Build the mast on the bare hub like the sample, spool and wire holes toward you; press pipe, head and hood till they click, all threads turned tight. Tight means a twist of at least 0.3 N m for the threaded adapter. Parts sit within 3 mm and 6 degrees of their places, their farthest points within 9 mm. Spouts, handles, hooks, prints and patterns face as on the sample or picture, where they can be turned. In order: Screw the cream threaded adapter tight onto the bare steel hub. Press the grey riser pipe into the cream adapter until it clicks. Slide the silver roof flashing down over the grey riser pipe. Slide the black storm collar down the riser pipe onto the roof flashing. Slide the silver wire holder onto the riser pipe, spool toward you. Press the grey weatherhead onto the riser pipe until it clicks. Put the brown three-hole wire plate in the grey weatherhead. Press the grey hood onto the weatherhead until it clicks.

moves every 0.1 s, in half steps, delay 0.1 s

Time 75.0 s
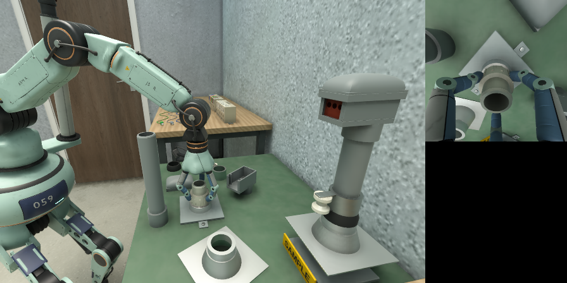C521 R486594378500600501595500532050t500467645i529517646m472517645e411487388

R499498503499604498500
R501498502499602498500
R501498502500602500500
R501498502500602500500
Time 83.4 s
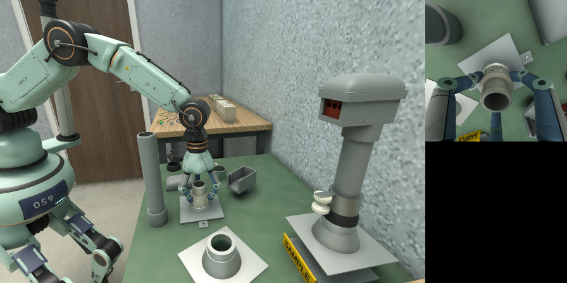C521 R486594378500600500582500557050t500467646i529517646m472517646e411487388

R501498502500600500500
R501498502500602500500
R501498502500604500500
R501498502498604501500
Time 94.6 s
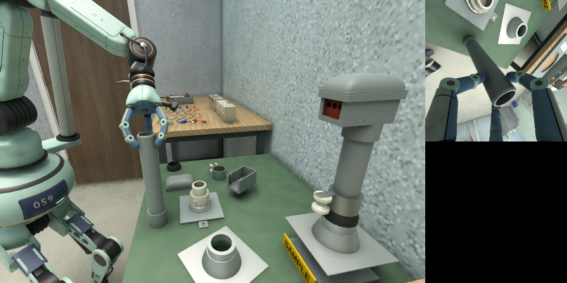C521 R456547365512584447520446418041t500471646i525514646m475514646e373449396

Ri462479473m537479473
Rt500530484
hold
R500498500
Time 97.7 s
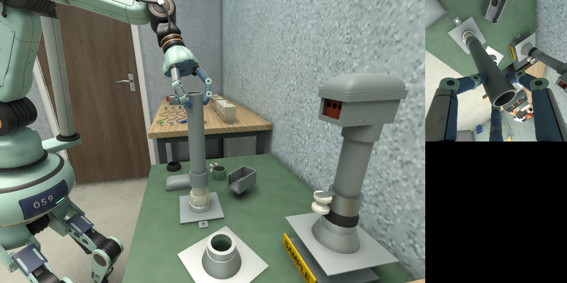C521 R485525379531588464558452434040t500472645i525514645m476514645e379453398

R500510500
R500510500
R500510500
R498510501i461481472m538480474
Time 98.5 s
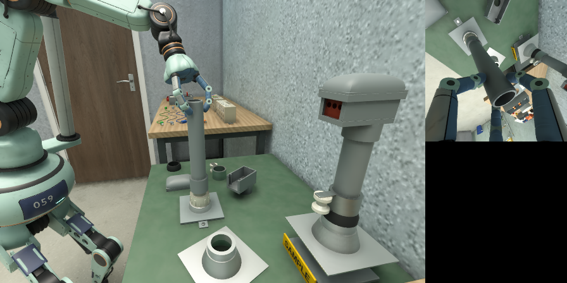C521 R485530379531588464558452434040t500472645i525514645m476514645e380453398

R500510500
R500510500
R498510501
R498510501
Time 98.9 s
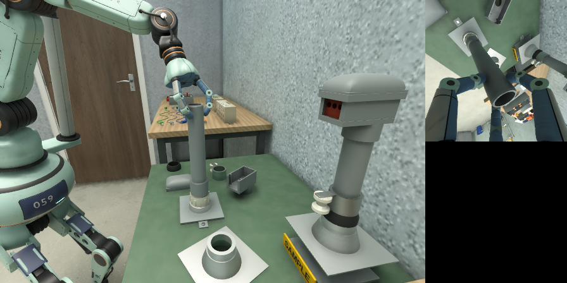C521 R485532379531588464558452434040t500472645i525514645m476514645e381454398

R500512500
R502516499
R500520500
R500522500
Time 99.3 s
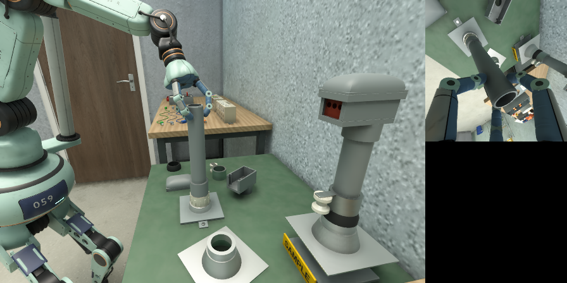C521 R485533379532587464558452435040t500473644i524516645m476515645e381454398

R500526500t500527486i461478472m538477473
R502530499t500527486i462476474m537476474
R502500499500500500500
R502500499501500502500
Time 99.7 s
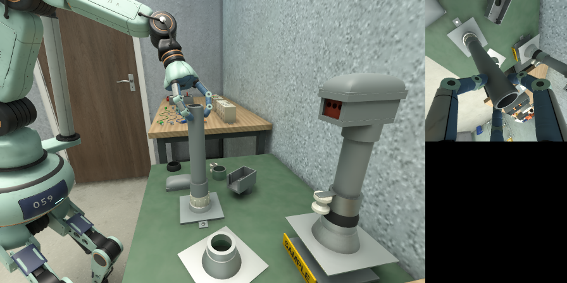C521 R485534379533587463558451435040t500475644i524517645m476517645e381454398

hold
Rt500529484i462478474m537478474
hold
hold
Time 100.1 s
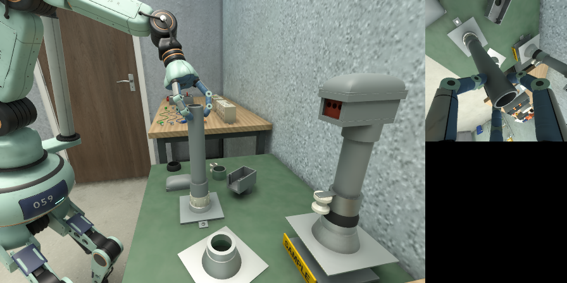C521 R485533379532587463558451435040t500474644i525516645m476515645e381454398

R500504500503500501500
R500500500
R500498500
R500498500
hold
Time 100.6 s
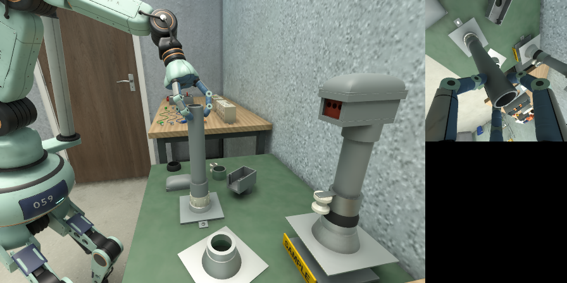C521 R485533379532588464558452434040t500474644i525515645m476515645e381454398

hold
R500496500
R500494500
hold
hold
R498498501
hold
hold
R500498500
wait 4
R498500501t500522490i471484485m528484485
Rt500507498i491495497m509495497
Rt500499500i501500500m499500500
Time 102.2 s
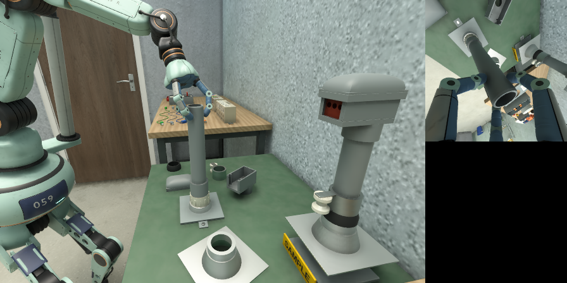C521 R485533379532588464558452434040t500473645i525515645m476515645e381454398

R500500500t500497500i502501500m497501500
Rt500495500i504502500m495502500
Rt500489500i508505500m491505500
Rt500490501i508505501m491505501
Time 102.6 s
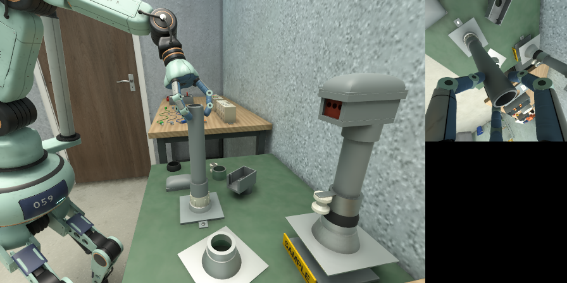C521 R485533379532588464558452434053t500466645i530518646m470518646e381454398

Ri506503501m494503501
hold
hold
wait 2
R500484500
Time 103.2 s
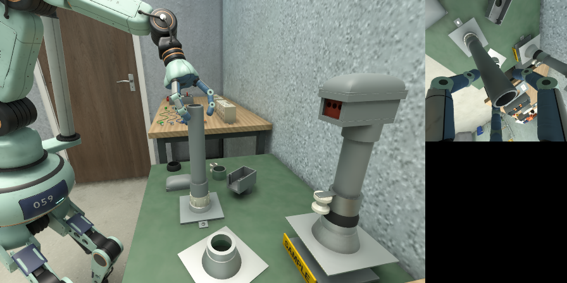C521 R485533379532588464558452434066t500460646i536521647m464521646e381454398

R500466500
R500442500
R499424496t500493500i505503500m495503500
R493424473504496499500t500492500i506504500m494504500
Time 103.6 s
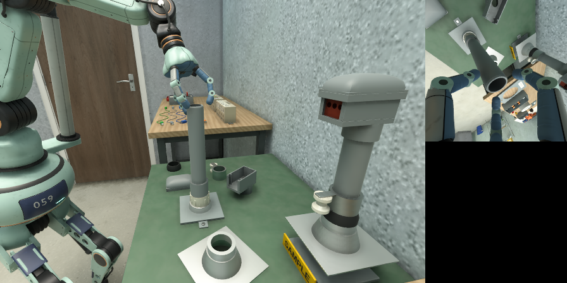C521 R485521379532588464558452434068t500458646i536521647m464521647e378452398

R488436445509492495500
R483474419512488492500i503502500
R482510409514486491500
R488542413514484491500m499500500
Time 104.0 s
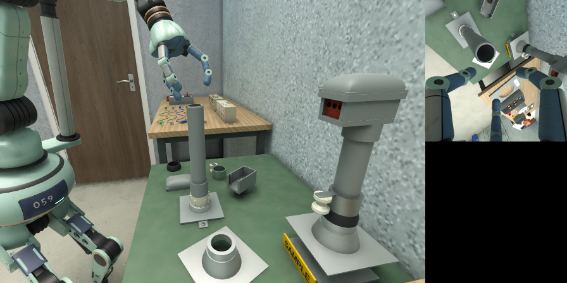C521 R482514366538589473561454435080t500452646i541524647m459524646e373449394

R495564422511482490500
R502578436506484492500
R507586447504486492500
R513590456500486494500
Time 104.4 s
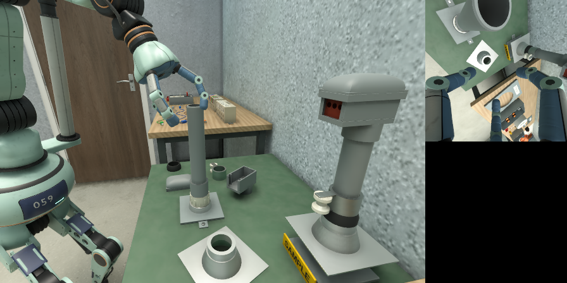C521 R482528350546587485565455439080t500452646i541524647m458524646e372450388

R514592461497486497500
R518594466495488497500
R523594469494490500500
R528594471491488503500
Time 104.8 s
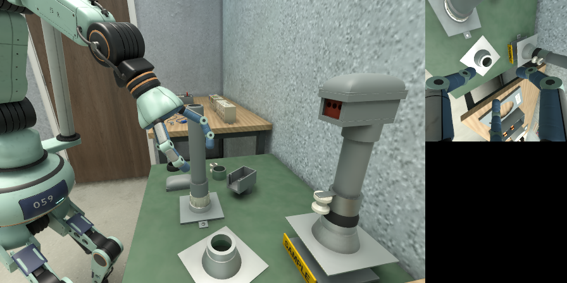C521 R486549341550586488570452447080t500452646i541524647m458524646e380456382

R533590472489488504500
R535588473489490504500
R537586477487490506500
R528574484488490508500
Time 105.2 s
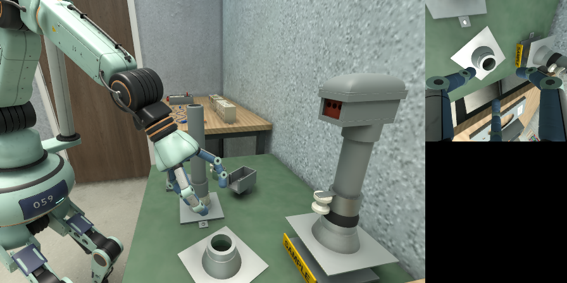C521 R494571334547587485577451458080t500452646i541524647m458524646e395471375

R516562492490492508500
R508544497494494506500
R503526501495496504500
R500512500
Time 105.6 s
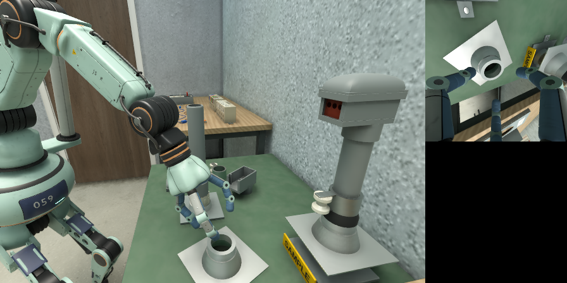C521 R496581333544588482581453465080t500452646i541524647m458524646e401478373

hold
hold
hold
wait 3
R500510500
